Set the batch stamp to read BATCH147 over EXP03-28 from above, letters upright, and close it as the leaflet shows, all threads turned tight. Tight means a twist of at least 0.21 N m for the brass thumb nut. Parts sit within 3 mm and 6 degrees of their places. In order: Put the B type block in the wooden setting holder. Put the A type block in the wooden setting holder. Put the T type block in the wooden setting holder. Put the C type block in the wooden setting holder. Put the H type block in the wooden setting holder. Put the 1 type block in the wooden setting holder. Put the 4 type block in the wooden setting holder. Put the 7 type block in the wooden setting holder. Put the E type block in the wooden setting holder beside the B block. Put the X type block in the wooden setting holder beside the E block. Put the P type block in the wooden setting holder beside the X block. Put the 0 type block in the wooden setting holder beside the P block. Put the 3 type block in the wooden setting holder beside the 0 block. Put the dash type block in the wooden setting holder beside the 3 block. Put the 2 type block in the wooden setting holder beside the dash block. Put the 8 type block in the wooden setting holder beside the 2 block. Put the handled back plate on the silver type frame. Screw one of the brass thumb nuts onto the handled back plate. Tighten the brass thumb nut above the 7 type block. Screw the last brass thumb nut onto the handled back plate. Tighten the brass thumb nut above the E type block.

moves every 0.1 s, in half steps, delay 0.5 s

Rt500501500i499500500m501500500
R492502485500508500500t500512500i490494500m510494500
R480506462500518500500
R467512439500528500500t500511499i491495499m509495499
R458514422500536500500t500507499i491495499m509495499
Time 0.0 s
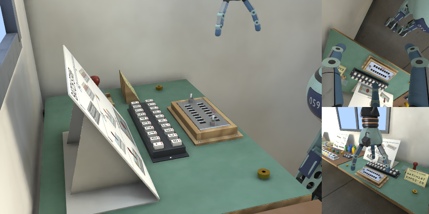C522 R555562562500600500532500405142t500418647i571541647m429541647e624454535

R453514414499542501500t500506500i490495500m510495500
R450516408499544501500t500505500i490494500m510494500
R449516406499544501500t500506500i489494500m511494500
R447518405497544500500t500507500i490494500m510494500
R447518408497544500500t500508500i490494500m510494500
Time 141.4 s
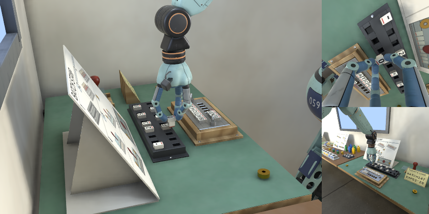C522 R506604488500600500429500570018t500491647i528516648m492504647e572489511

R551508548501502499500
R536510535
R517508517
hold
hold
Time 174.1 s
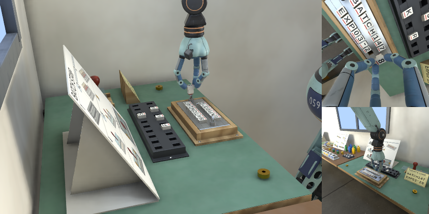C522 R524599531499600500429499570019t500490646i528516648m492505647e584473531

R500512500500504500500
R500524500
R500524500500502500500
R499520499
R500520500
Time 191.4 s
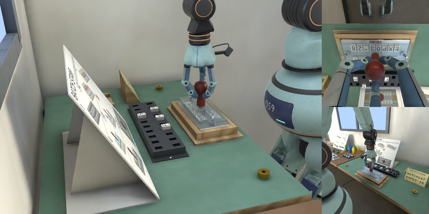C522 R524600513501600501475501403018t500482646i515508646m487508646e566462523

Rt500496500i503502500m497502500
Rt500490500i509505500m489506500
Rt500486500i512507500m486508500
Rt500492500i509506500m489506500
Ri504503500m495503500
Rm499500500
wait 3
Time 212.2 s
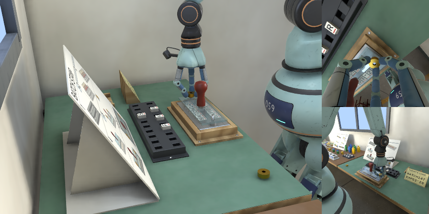C522 R519607536500600500594500535020t500479646i514509646m487509646e557466531

R500500500500494500500t500503498i497498498m503497498
R500500500500482500500t500499500i501501500m499500500
R500500500500446500500t500497500i503502500m497502500
R499500501500410500500t500496500i503502500m497502500
R500500503500394500500
R500500503500390500500t500499500i502500500
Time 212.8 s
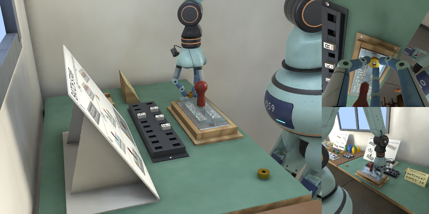C522 R519607535500600500600500508020t500479646i514509646m486509646e557466531

R499500501500392500500t500501500i503501500m496502500
R497500503501392501500i503501500
R497500503501392501500m496501500
R497500500500390500500i502500500
R497500500500390500500
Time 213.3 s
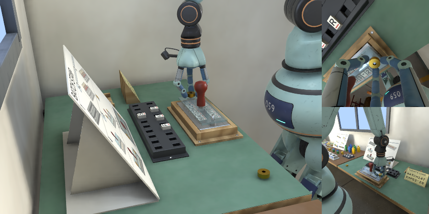C522 R519607536500600500578500563029t500474646i517512646m483511646e557466532

R497500500500392500500i501500501
R499500499500390500500t500499501
R499500499500392500500
R499500499501392501500
R499500499501392501500
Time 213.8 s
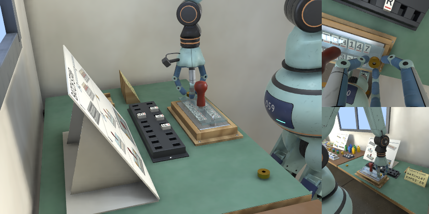C522 R519607536500600500475500597033t500475646i521512646m479513646e557466532

R500500497500390500500
R500500497501392499500
R499500499501390499500
R500500497500390500500
R500500497500394500500
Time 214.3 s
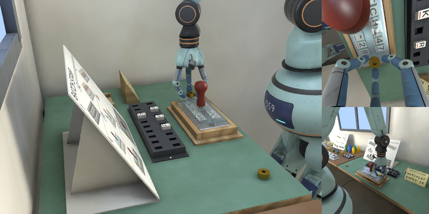C522 R518607536499600500404500528035t500474647i522513647m478513646e557466532

R501500499500390500500
R501500499500392500500
R503500497501390501500
R504500499501392501500
R503500500500394500500
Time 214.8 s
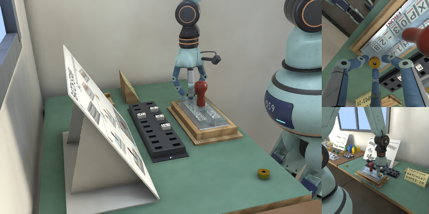C522 R518607535500600500420500440035t500474647i522513647m478513646e556466531

R501500501500392500500
R501500501500392500500
R501500501500390500500
R501500501501398501500
R501500501501438501500
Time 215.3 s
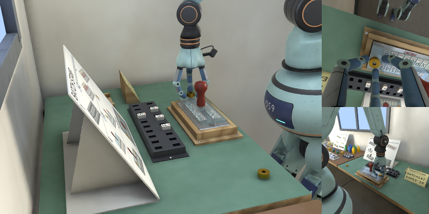C522 R519607535500600500522500402035t500474647i522513647m478513646e557466531

R500498500500478500500
R500500500
R500500500
Rt500506500i495497500m504498501
hold
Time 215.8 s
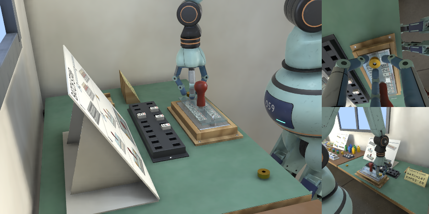C522 R519607535500600500591500457035t500474647i522513647m478513646e557466531

R500500500500502500500t500506500i495497500m504497500
Rt500501499i495497499m505497499
R501500499500506500500t500500499i497498500m505497500
R501500499500516500500i499500500m505497500
R500500500500528500500t500505498i496498498m502499498
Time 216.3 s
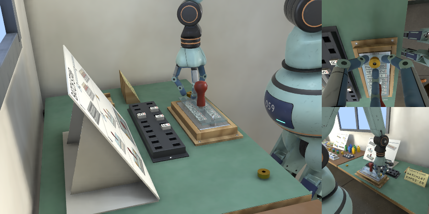C522 R519607535500600500594500466031t500477647i520512647m479512647e557466531

R499500499500560500500t500510496i490495495m507496495
R499502499500592500500t500513495i486493493m510493493
R499500499499604499500i486493493m510492494
R497500500499606499500t500512495i485492492m511491493
R497500500500606500500t500513494i484492491m513490492
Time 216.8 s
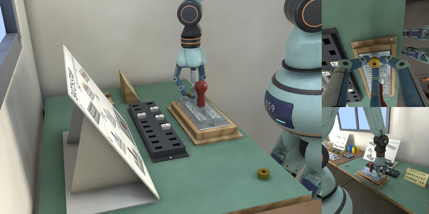C522 R519607535500600500592500460025t500477647i517509647m484509647e557466531

R497500500500606500500t500513495i483491491m513489492
R497500500500608500500
R497500500500610500500
R497500503499608501500
R497500503499606501500
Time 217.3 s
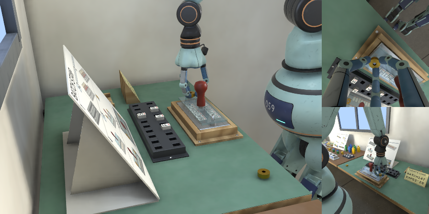C522 R519607535500600500534500406021t500480646i516509646m486510646e557466531

R497500503499608499500
R498500504499608499500
R500500503500610500500
R500500503500608500500
R501500504499606501500
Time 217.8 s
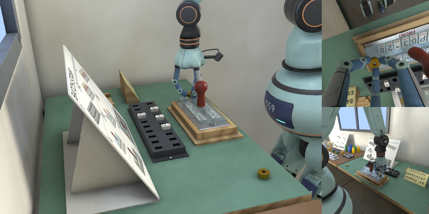C522 R518607535500600500438500421021t500480647i515509646m486510646e557466531

R501500504499608501500t500514494m512488492
R503500503500608500500
R503500503500608500500
R503500500500608500500
R503500500500606500500
